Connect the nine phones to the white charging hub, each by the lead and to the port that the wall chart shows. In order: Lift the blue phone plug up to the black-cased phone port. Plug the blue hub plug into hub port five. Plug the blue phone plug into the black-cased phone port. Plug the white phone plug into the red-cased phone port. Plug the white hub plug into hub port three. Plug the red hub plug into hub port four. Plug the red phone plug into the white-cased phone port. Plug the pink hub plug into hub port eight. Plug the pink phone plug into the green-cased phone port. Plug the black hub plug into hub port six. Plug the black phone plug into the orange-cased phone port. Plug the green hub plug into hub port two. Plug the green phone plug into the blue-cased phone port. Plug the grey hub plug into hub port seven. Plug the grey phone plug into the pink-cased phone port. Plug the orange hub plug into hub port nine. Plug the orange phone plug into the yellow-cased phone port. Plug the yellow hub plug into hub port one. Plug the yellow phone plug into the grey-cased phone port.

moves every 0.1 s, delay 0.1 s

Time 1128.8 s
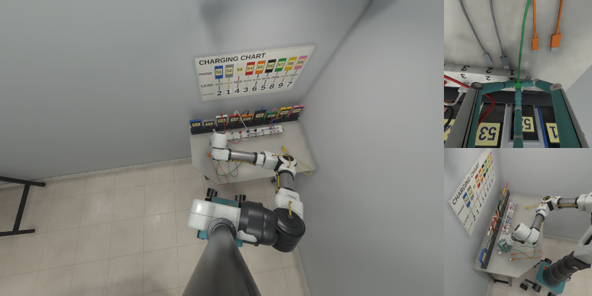C569 R489760368488589544405477519013t500487698i511508699m490507698e583712308

hold
hold
Ri490493496
Rt500503499i496496498m503497498
Rt500497500i503500500m496501500
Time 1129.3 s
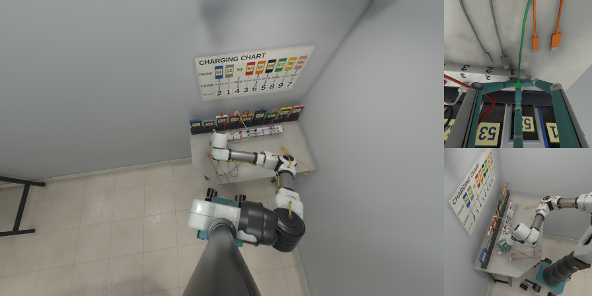C569 R490759368488589544405477519013t500487698i511508699m490507698e583712308

Rt500494501i506502501m493503501
R499500499t500493502i506501501m492504502
Ri505501501m496503501
R499500498t500494501i505501500m499501500
R499500497t500494501i505501501
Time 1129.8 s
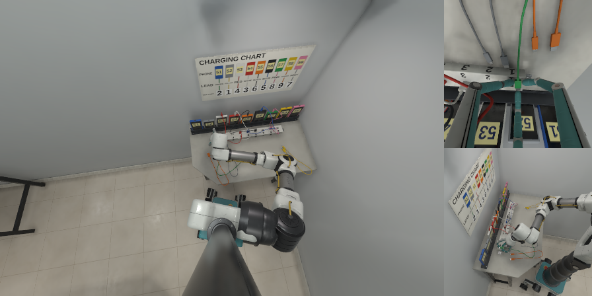C569 R490759368488589544405477519024t500483699i515509699m482510700e583712308

R500500494502500500500t500494501
R501500490507500502500
R503500486513500504500
R504501483518500505500i501500500
R504501483521500506500t500505499i494496498m506496498
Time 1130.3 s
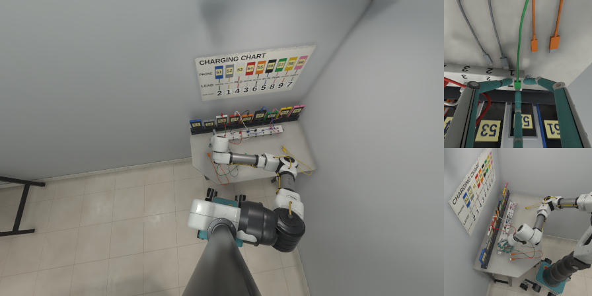C569 R490759366486585550405474518029t500478700i519511700m483510699e586714305

R503502484521500506500t500511497i486493496m512493496
R502501486517500505500t500515495i482490494m516490494
R500500490511500503500t500496501i505503502m494504502
Rt500491503m488507504
hold
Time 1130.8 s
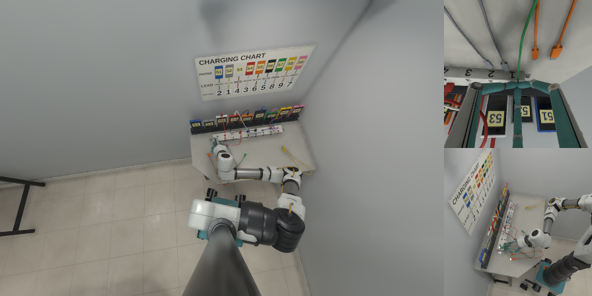C569 R491758362480568570407463509005t500489697i507503696m493503696e593721293

hold
hold
hold
hold
hold
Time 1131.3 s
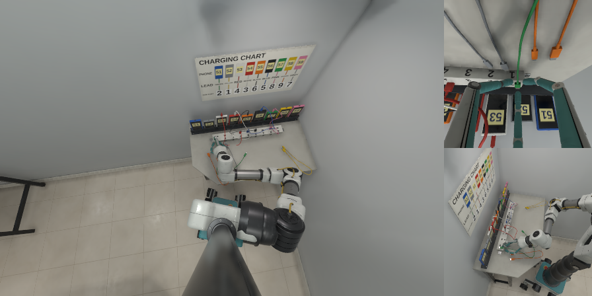C569 R491758362480567571408463509027t500480699i517509700m483510699e593722293

hold
hold
R499500499502499500500t500503500i496498500m502499500
R500501498504499501500t500505500i495498500m504498500
R500504498506500501500t500505500
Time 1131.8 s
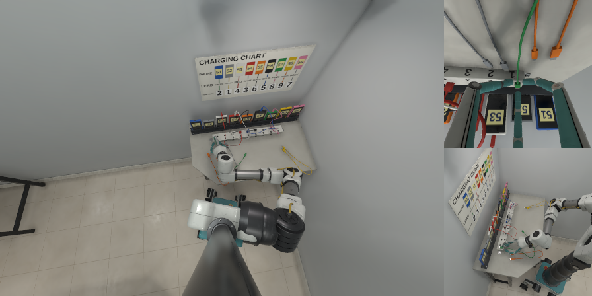C569 R491758361480566572408463508023t500482699i515508700m484509699e593722293

R501505497507500502500t500501500m501500500
R500506497508500502500t500507498i490494497m508495497
R500506497508500502500t500501500i500499500m501499500
R499506498506500502500t500504499i496497498m505497499
R499506499t500497501i505503501m498501502
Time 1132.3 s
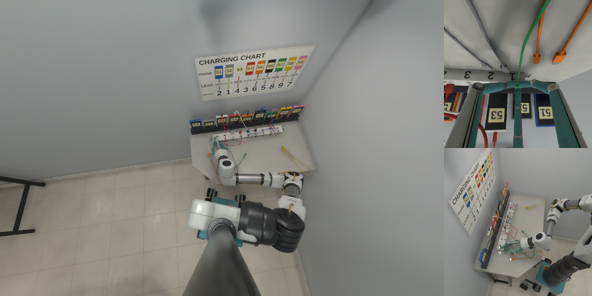C569 R491760361478558578409460504010t500488699i509505699m490506698e595724288

R499505500m498501501
R499504500
hold
hold
hold
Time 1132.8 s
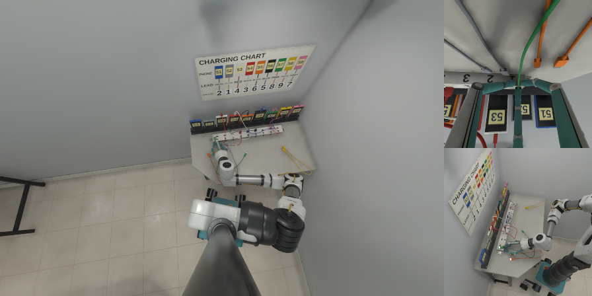C569 R491762361477556579409459503015t500486699i512507699m488507699e595725286

Rt500502500i498499500m502499500
Rt500504500i496498500m504498500
Rt500505500m504498500
Rt500505500i496498500m504497500
Rt500505500i496498500m504497500
Rt500505500m504497500
Rt500505500i496497500m505497500
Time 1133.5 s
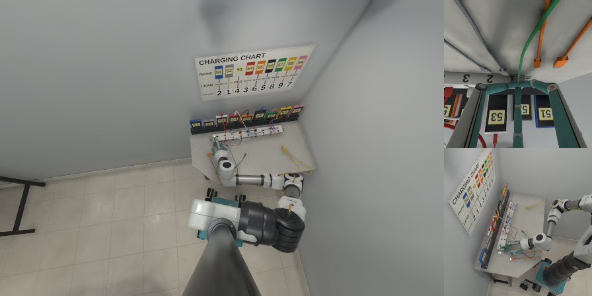C569 R491762361477556579409459503004t500492700i508505699m492504700e595725286

Rt500506500i495497500m506496499
Rt500507499m507496498
Rt500503498i497498499m508495498
Rt500508496i492495496m509494496
Rt500513495i487492494m514491493
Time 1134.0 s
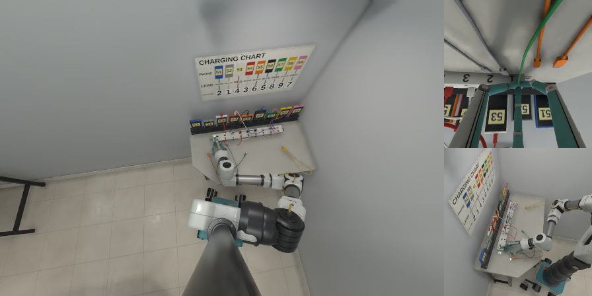C569 R491762361477556579409459503002t500494701i507505701m493504701e595725286

Rt500515495i484490493m517490492
hold
hold
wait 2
R499498498e503497502
R499496497
